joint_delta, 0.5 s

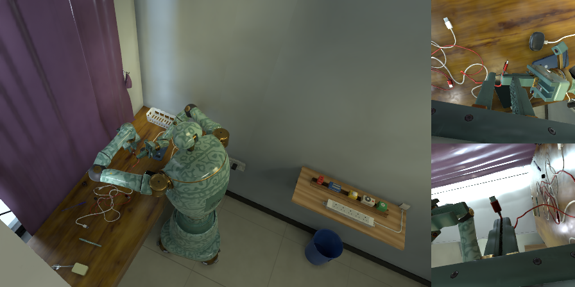R joints 97 13 -130 95 -92 -55 108, 430 129 405, -3 99 11, 1 11 -99, 2. L joints 110 43 -87 117 132 -109 105, 457 148 483, 7 -8 -99, -8 -99 8, 25. Torso joints 248. Base. Camera -570 743 2120, 35 -50 -80, -71 -69 12

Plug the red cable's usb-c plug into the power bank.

R426584520527454338544498 L448554621621396623481500 B500500500
